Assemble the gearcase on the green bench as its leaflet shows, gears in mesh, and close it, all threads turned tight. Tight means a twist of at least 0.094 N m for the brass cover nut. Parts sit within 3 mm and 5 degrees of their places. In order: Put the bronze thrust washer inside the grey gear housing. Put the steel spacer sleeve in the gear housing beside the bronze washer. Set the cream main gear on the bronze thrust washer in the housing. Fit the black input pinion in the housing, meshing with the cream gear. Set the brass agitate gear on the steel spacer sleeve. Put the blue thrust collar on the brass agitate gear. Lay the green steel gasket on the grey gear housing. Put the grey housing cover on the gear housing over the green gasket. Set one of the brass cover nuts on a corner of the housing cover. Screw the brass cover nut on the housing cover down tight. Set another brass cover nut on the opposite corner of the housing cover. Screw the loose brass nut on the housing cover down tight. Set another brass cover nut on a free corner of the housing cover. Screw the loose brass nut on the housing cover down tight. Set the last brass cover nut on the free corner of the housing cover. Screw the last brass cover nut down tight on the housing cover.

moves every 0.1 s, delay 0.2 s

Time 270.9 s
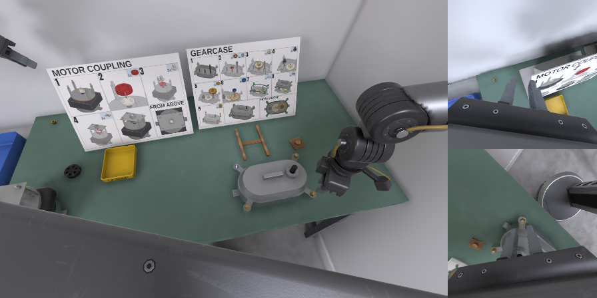C557 R569638308500600500461501408020e623542302 L348598389512589543596500474025e359533300 E511557

L464547503506479500500
L469550503506479500500
L475553503506480501500e498522499
L480556502506480501500
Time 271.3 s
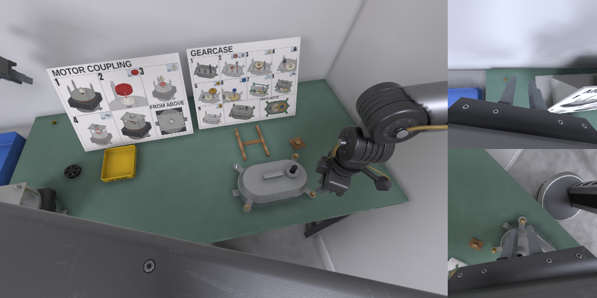C557 R569638308500600500461501408020e623542302 L332615389500586551600500501025e356542297 E511557

L486557501505480501500
L489559500505479501500
L493559501506479502500
L496556500505481502500
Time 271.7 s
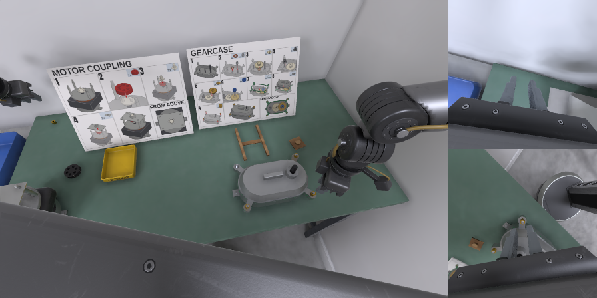C557 R569638308500600501461501408020e623542302 L323639390482582554595500532025e357555300 E511557

L499538500504488502500
L501517500502495501500
hold
hold
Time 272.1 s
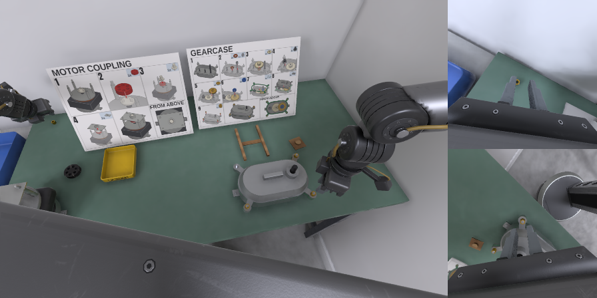C557 R569638308500600500461501408020e623542302 L322655390470579554588500548025e362564303 E511557

hold
hold
L501500501
L501500502
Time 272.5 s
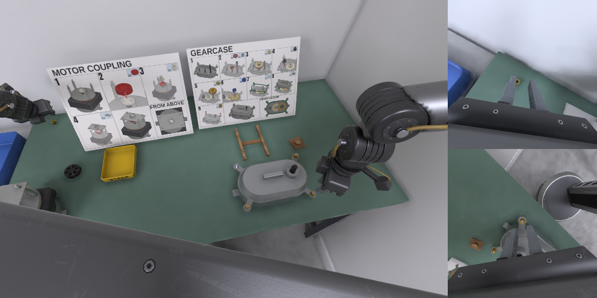C557 R569638309500600501461501408020e623542302 L322654390470579554588500548025e361564304 E511557

hold
L501500501
hold
hold
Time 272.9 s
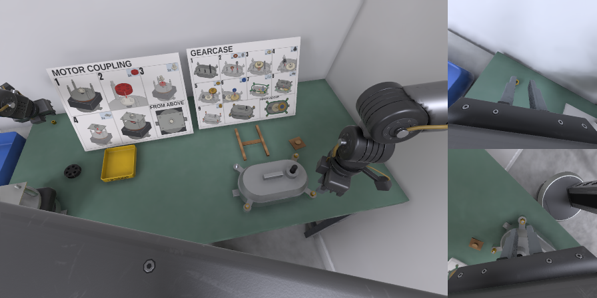C557 R569638308500600500461501408020e623542302 L322655390470579554588500548025e362564304 E511557

hold
L494512501
L490523502500501500500
L490528502
L494523502
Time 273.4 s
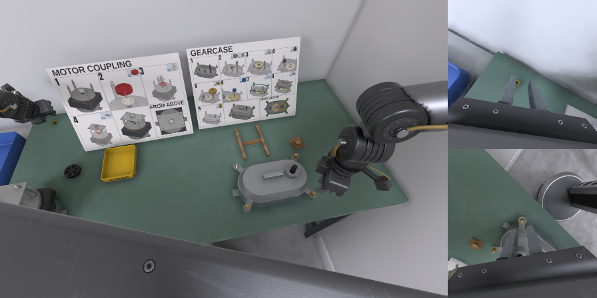C557 R569638309500600501461501408020e623542303 L321657391470579554588500548025e363566305 E511557

L498515500
L500507499
hold
hold
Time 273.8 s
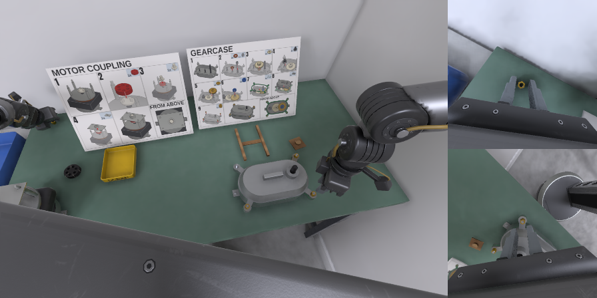C557 R569638308500600500461501408020e623542302 L319666391471579554588500547025e369576309 E511557

hold
L500500501500500500474
L500500500
hold
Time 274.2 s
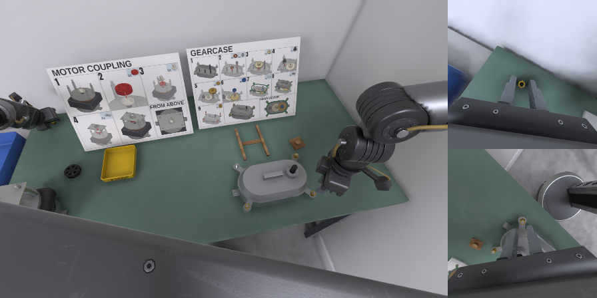C557 R569638308500600500461501408020e623542302 L319666391471579554588500547025e370577309 E511557

L500500499
hold
hold
hold
